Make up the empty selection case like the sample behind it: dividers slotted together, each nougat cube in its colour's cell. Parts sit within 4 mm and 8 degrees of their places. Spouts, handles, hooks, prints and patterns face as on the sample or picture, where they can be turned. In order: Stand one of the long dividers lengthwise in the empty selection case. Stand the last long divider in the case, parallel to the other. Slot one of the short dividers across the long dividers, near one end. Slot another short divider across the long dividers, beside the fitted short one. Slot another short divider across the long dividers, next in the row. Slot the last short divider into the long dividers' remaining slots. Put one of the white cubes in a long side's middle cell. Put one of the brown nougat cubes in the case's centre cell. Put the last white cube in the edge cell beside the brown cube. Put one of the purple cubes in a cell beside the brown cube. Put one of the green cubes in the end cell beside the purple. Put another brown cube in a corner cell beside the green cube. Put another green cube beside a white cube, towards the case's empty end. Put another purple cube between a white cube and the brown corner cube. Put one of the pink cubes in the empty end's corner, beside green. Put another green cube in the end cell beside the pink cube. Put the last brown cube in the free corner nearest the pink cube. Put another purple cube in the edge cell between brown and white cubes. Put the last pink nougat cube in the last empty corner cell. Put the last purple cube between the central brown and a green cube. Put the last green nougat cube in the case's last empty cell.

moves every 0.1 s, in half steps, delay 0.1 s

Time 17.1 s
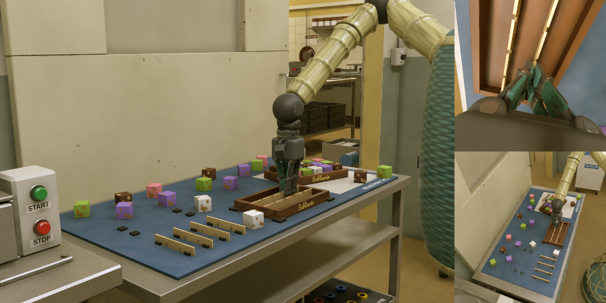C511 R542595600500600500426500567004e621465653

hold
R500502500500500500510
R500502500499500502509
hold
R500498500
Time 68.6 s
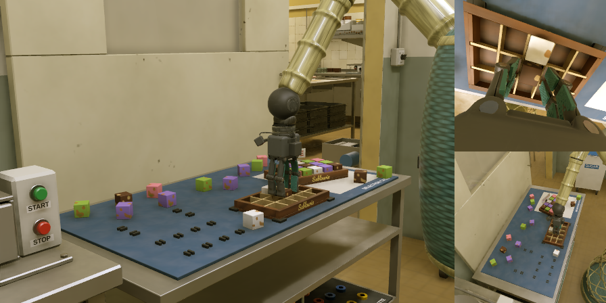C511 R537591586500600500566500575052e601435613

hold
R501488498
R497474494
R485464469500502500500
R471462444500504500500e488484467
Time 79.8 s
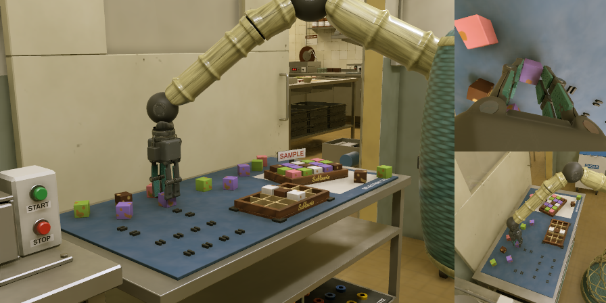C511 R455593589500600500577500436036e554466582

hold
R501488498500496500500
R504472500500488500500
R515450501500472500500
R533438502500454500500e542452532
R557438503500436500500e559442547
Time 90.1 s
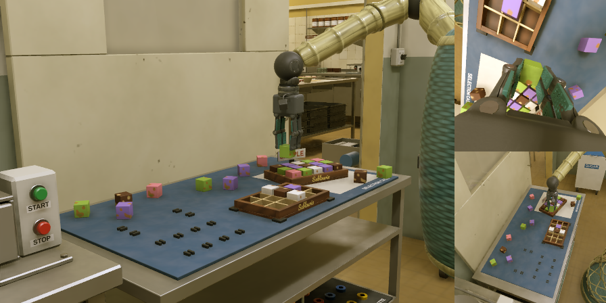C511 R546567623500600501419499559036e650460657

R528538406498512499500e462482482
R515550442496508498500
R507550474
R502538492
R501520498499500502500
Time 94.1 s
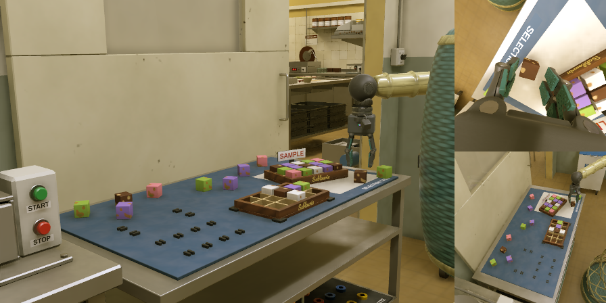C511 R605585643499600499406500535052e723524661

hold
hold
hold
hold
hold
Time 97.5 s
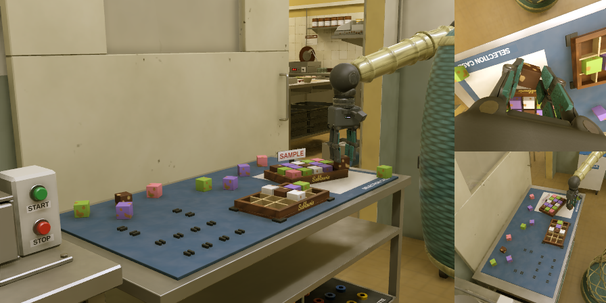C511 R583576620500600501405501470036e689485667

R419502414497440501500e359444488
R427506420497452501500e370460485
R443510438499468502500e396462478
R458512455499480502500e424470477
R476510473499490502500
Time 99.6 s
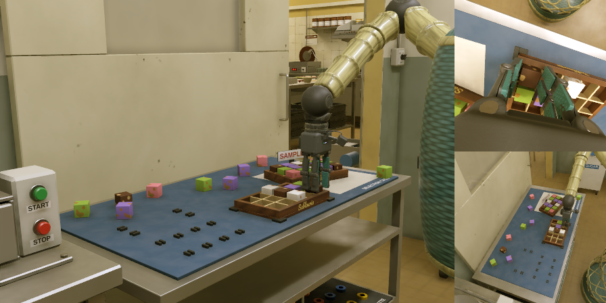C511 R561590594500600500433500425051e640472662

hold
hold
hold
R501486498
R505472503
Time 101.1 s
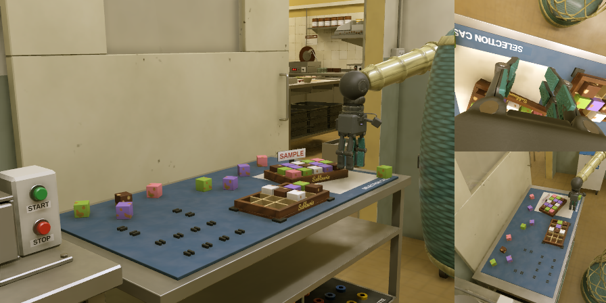C511 R594582624499600499430499429052e701496667

R557502551502502496500
R554502547502504496500
R555502550501504498500
R560502553e567628459
R565502557501502498500
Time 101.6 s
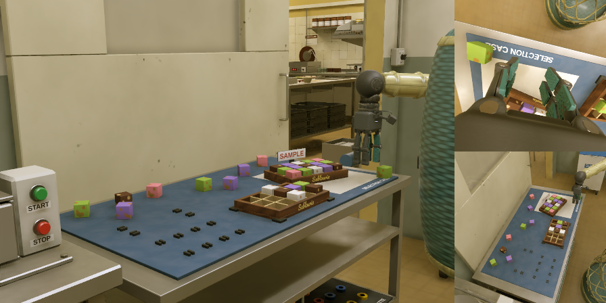C511 R609582638499600499428498431052e726532660

R575502567502504496500
R576506566
R560508553e539564453
R542514541e533522468
R525512525e523496483
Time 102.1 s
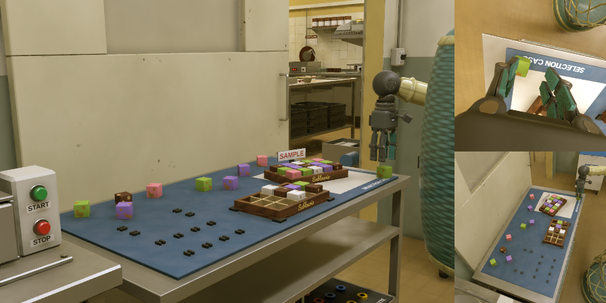C511 R627583654499600499427498432052e741559646

R510508510e513490493
R504504502e505490498
hold
hold
R498498499
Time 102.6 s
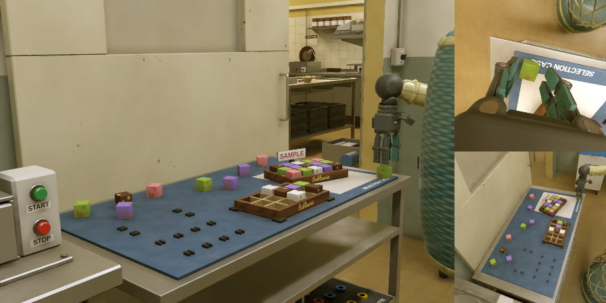C511 R629585657500600500427500432052e745558643

hold
hold
hold
R500516500500504500500
R501530498500506500500
R501532498
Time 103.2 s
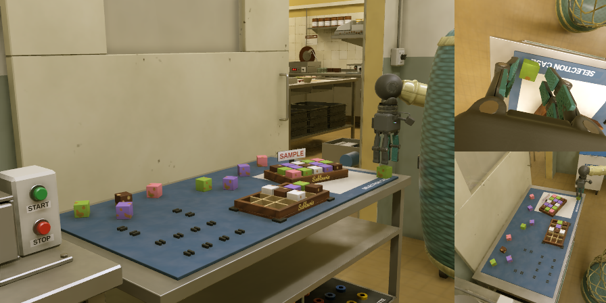C511 R629587657500600500426500433052e745558643

R500522500502502501500
R498512499
hold
hold
R501498498500500500483
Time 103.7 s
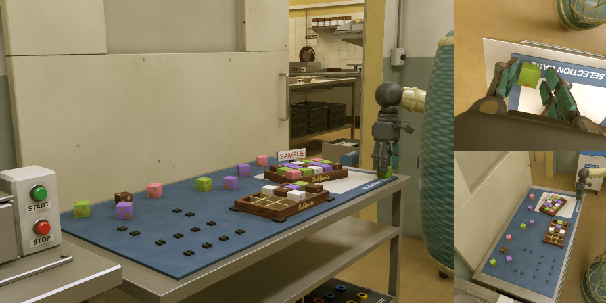C511 R629592656500600500425500434052e746559642

hold
R498500499
hold
hold
hold
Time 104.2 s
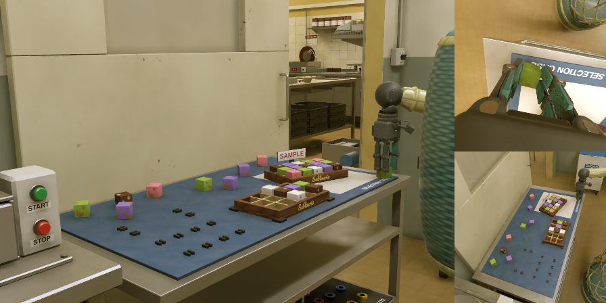C511 R629592656500600500425500434036e746559642

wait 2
R498486499500502500500
R496468495500506500500
R479444480500512500500
R459428462500520500500
R436438441501528498500
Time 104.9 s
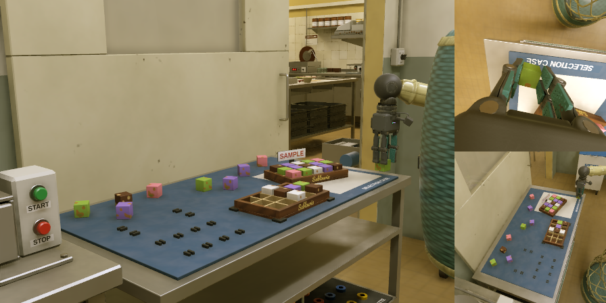C511 R626583654499600500420500440036e744556644

R420458425498534499500
R415478421498536499500
R420492425500536500500
R423498427499538502500
R422498426499540502500
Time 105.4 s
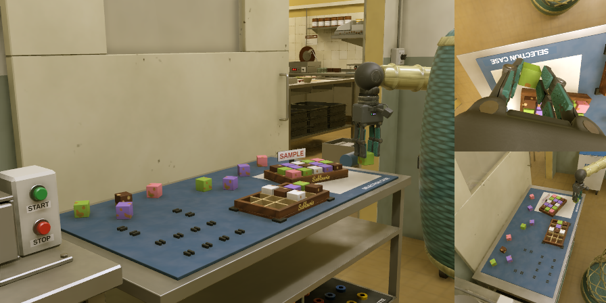C511 R606576634501600501405501468036e724527661

R422498426499540502500
R422498426499540502500
R422498426499542502500
R420500425499542502500
R418500424499542502500
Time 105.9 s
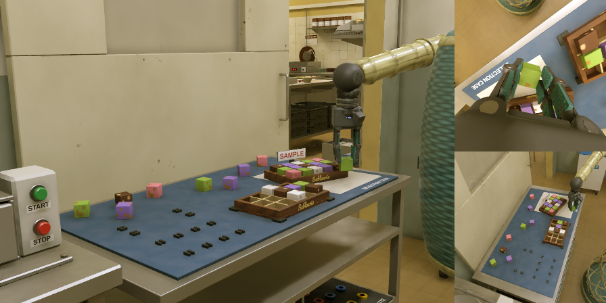C511 R585575614501600501400501507036e692496669

R414500422499544502500e355426491
R412498419499544502500e353436482
R410500418499542502500e351444473
R408500414499540502500e351448461
R405500411498538504500e354454451
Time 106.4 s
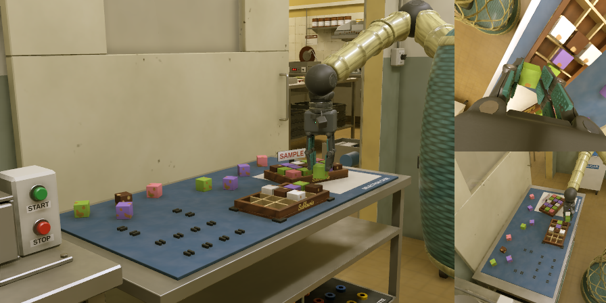C511 R561576592501600501411501545036e650475665

R406502413499534502500e364464450
R413504422499528502500e376476447
R432510436499518502500e406488459
R453512457499508502500
R472512476
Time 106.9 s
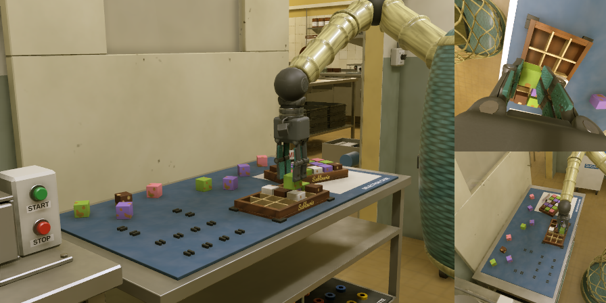C511 R540577572501600501425500566036e615466651

R488510489
hold
R498500499499500502500
hold
hold
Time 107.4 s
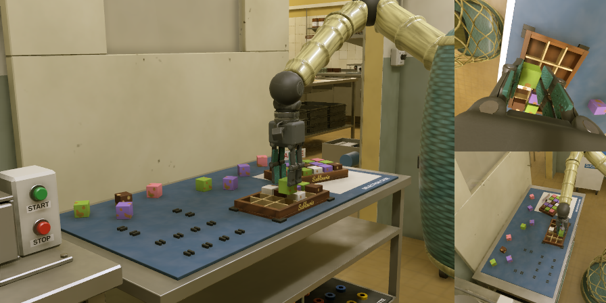C511 R537579570500600500425500567036e609466648

hold
R496514498500502500500
R493528496
R495542497e477520501
R498546499e478526504
R502536501
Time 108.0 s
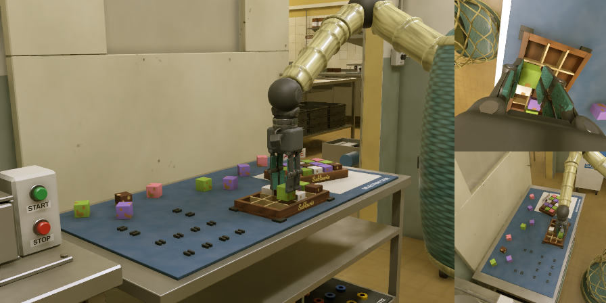C511 R536585569500600500426500567036e606469648

R500522500500500500516
R500510500
hold
hold
hold
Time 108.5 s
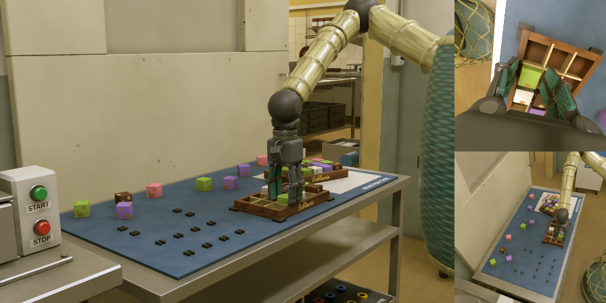C511 R536590569500600500426500567052e603471648

hold
R498484499
R494470506
R479464534500494500500e529496513
R462466566500490500500e537510524
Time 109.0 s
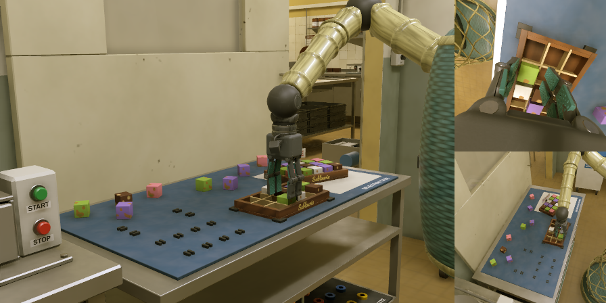C511 R535586571500600500425500567052e605470648

R446476592500486500500e536522531
R438488603500482500500e526528528
R435496608500478500500e516532525
R434500610502478501500e509532521
R434502610502478501500e502534517
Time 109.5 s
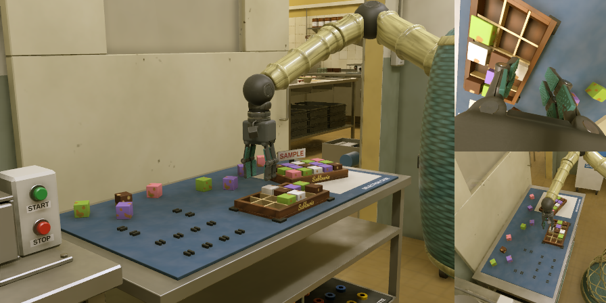C511 R519581597501600499415501553052e613476655

R435502608502478501500e498532512
R439504601502482501500e491530509
R445506593502486501500e486528506
R458510570502490501500e483524502
R470512547502494501500
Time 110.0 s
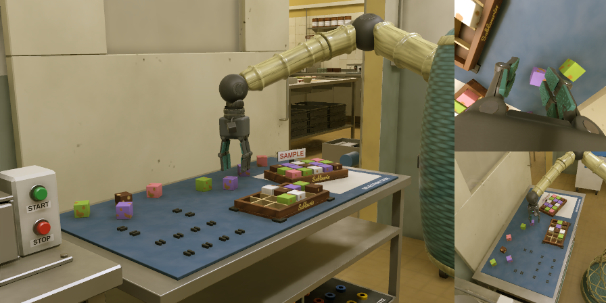C511 R503583625501600499408501539052e612485659

R482512525
R491508509
R497506501
hold
hold
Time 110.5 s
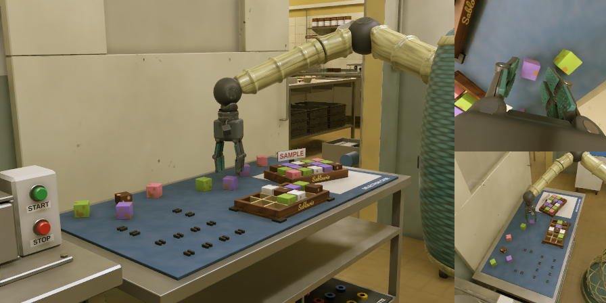C511 R500585630501600500407501537052e609488659

hold
hold
R500514500
R502528501
R502530501
R500522500
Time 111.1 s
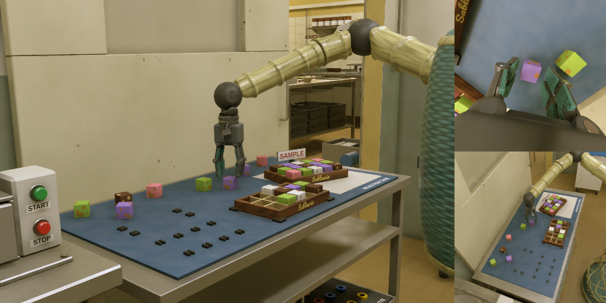C511 R500589630501600500407501537052e609489659

R500510500
hold
R498498499502500501483
hold
R501500498
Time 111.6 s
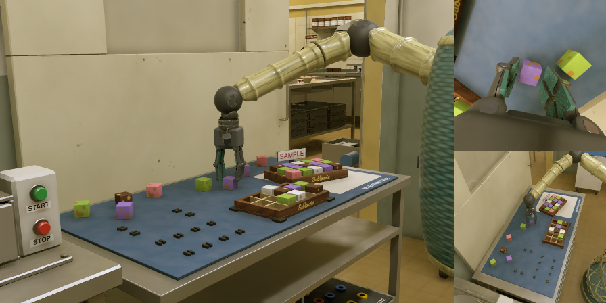C511 R500591630500600501407500537040e608490659

hold
hold
hold
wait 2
R501488498500502500500e505502503
R502474496500508500500
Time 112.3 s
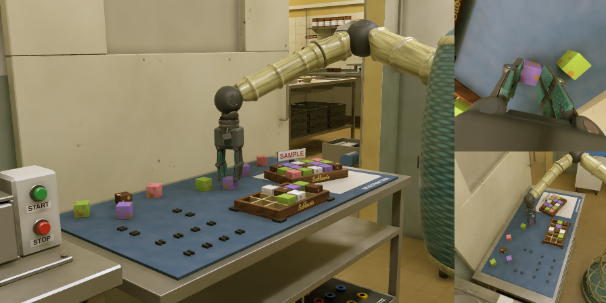C511 R500591630500600501407500537036e608489659

R510452490500522500500
R523438478500538500500
R543438462500556500500e538452497
R560450448500570500500e545450497
R567468443500576500500e542448493
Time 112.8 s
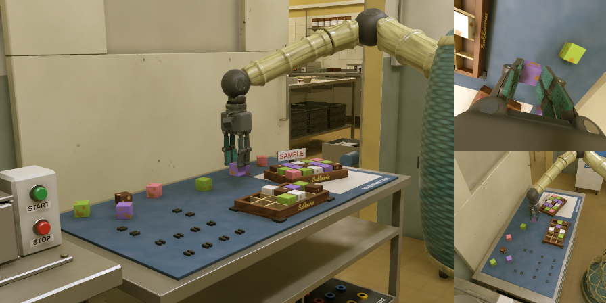C511 R507578624500600501426499567036e614481658

R568484441498580499500e537452490
R568494441498580499500e532454487
R568498441498580499500e528456486
R568498441498582499500e525454484
R569500439498582499500e522454480
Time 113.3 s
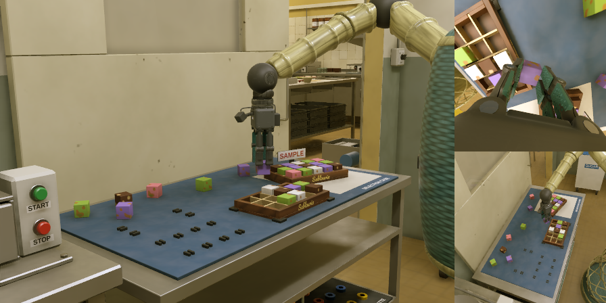C511 R526574608499600500493500600036e624468656

R572502437499580497500e519452476
R573502435501576498500e519452474
R569502439500564500500
R562506447498550499500
R547510459498532499500
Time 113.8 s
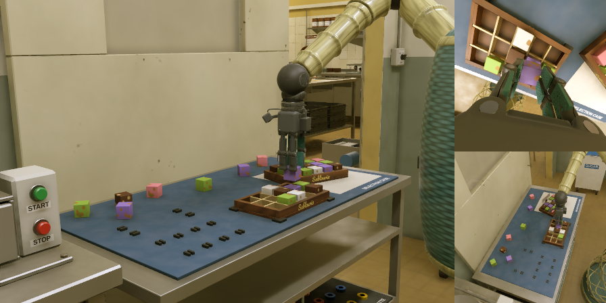C511 R545575592499600500557500582036e630454649

R531512471499518497500e498490492
R517510484
R508508493
R502504496500500500500
hold
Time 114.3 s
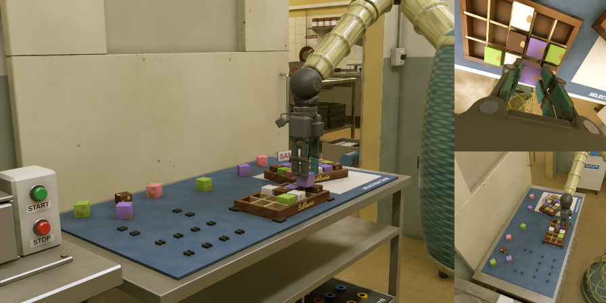C511 R552578586501600500567500574036e630451646

R500500500
hold
hold
hold
R499510502
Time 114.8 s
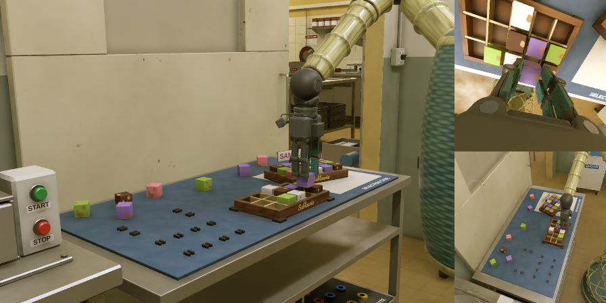C511 R552578586500600500567500574036e630451646

R500524504500498500500
R501536503
R500540500e477518508
R501530498
R500518500500500500516
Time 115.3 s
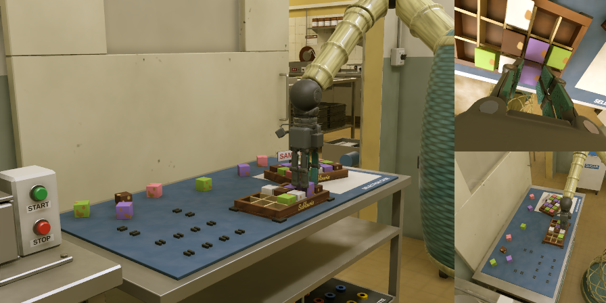C511 R552586587501600500566500575036e626454647

R500508500
hold
hold
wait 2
R500486500500502500500
R499468502500504500500
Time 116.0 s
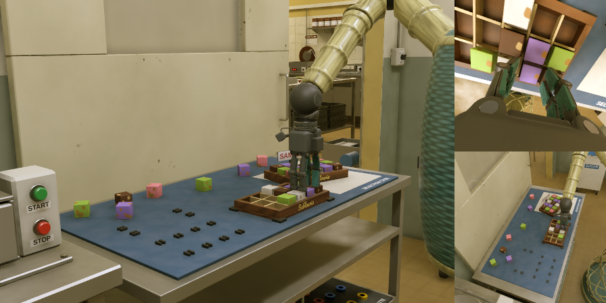C511 R552588587501600500566500575052e624455647

R497442514500506500500e546484504
R495428536500510500500e565486510
R488446573500514500500e569500519
R483474604500518500500e558518527
R478494622500522500500e547528530
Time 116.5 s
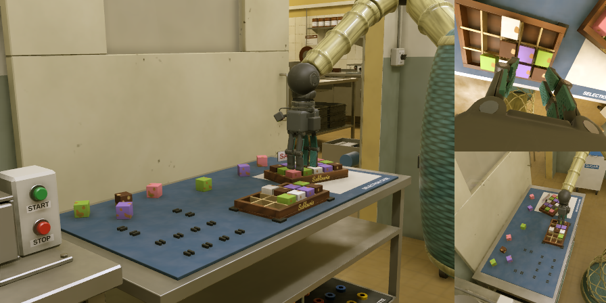C511 R550574596500600500572500569052e637452649

R478500626500522500500e538528527
R479500625501524498500e529526522
R477500624503526499500e522524519
R477502624502526501500e514524516
R479502625502526501500e509522514
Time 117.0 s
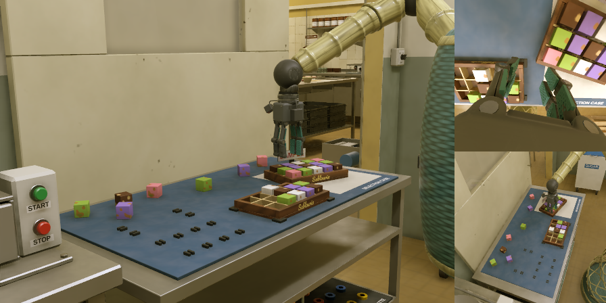C511 R544573630500600499585500552052e648460656

R479502625503526499500e501520512
R477500624503526499500e493522512
R477500624503528499500e489522512
R479502625502526501500e483522511
R479502625502524501500e476524510
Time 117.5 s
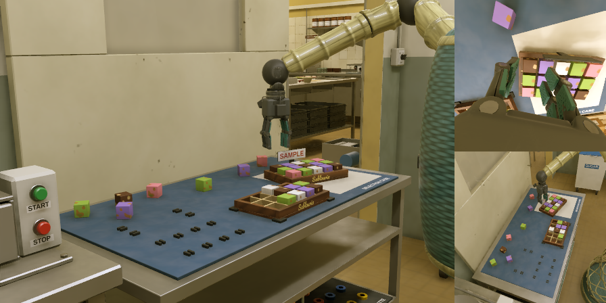C511 R538573664501600499596500529052e648466660

R476500625504524500500e470526509
R475500623503522499500e464530508
R477504619502520501500e460532508
R480524605502516501500e457538509
R484542585504512500500e459542510
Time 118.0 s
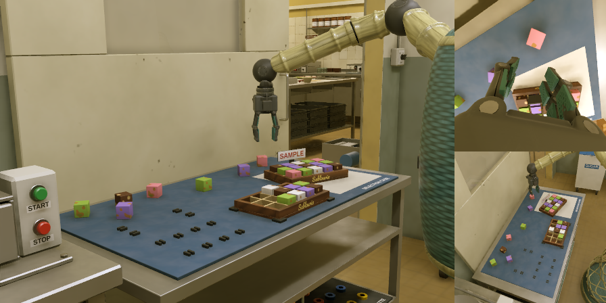C511 R532573698500600498600500508052e639475663

R489552551504508500500
R494548520
R498532504
R498516499
R499506497
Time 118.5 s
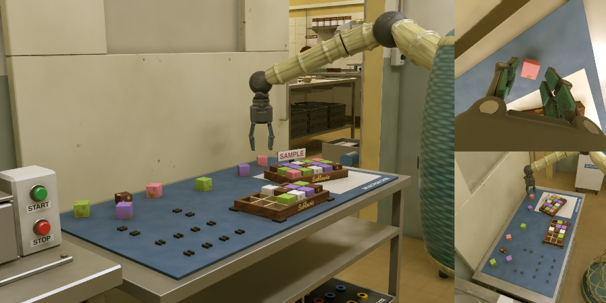C511 R529585710500600499600500502052e632483665

hold
hold
hold
hold
R500508500
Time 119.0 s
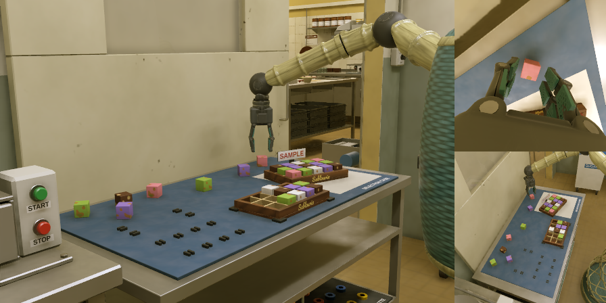C511 R529585710500600500600500502052e632483665

R502518501500498500500
R503528499
R501532498500498500500
R501526498
R498514499
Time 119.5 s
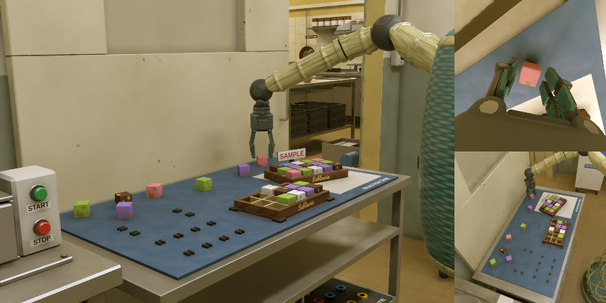C511 R530592710500600500600500503052e631485666

R498504499
hold
R501498498500500500483
hold
R499500497
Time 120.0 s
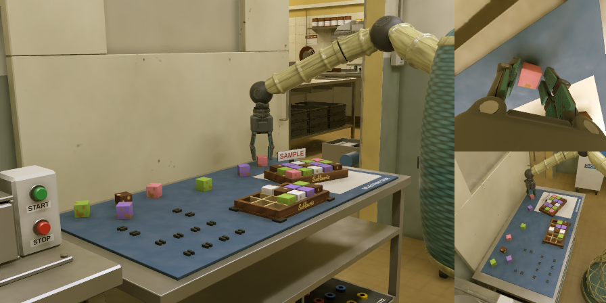C511 R530593710500600500600500503039e630486666

hold
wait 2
R500500500
Re504506505
hold
hold
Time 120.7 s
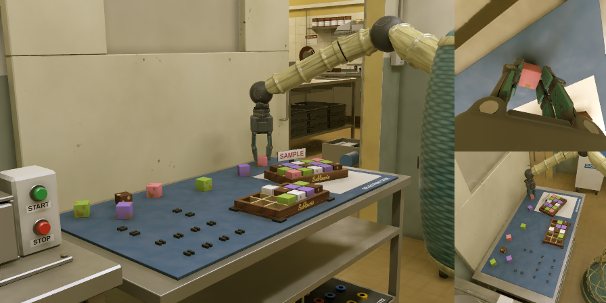C511 R530593710500600500600500503036e630487666

hold
R499486497500498500500
R499466497500494500500
R501434494500486500500
R500408487500476500500e527466492
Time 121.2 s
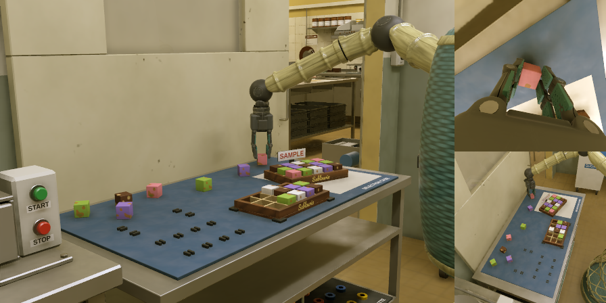C511 R530590710500600500600500505036e631485666

R499398463500466500500e532460490
R500406436500460500500e533456488
R499442404500454500500e531460489
R497480378501450498500e525472491
R496500368499446497500e517480493
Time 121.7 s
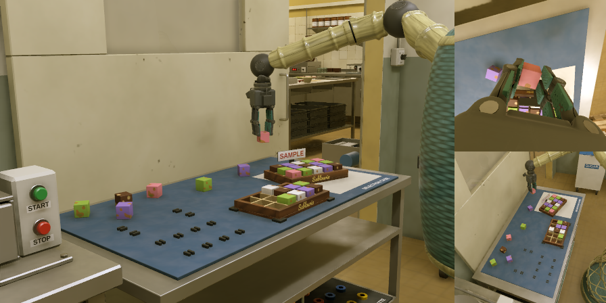C511 R530568697500600500593500538036e640474663

R498502368498444499500e512484495
R500500368498440499500e509488496
R498498368498438499500e501490494
R497500367498436499500e492490494
R497502367498436499500e486490492
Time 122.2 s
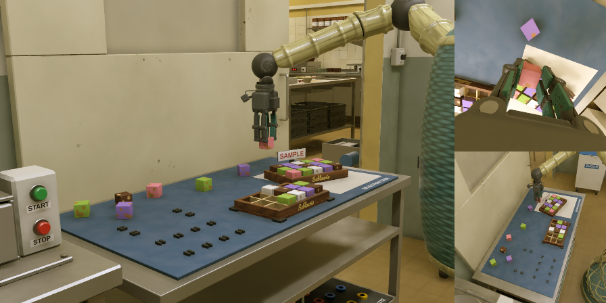C511 R530567661500600501559499580036e643469661

R498502368498436499500e480490491
R499502366498436499500e473492490
R498500368498436499500e465490488
R497500367498436499500e458490485
R497502367498438499500e450490483
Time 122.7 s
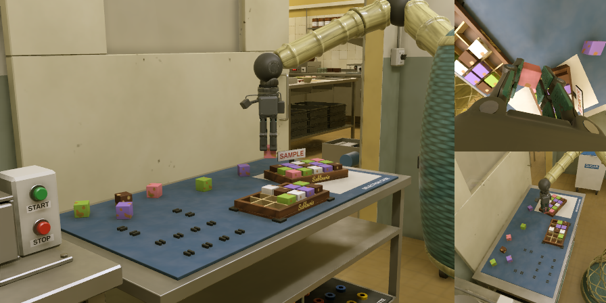C511 R530567625500600501503499600036e637466658

R498502368498442499500e445490480
R498500368497446501500e441488475
R498502365498448499500e434490471
R497502367498452499500e427490463
R497504369498456499500e426490460
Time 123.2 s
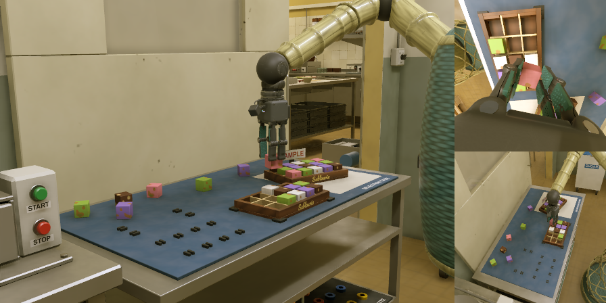C511 R530567589500600501450499587036e621462651

R499520384498462499500e425498462
R498540406497470501500e427510468
R497552442497482501500e442518480
R498550474e463522494
R500536491498498499500
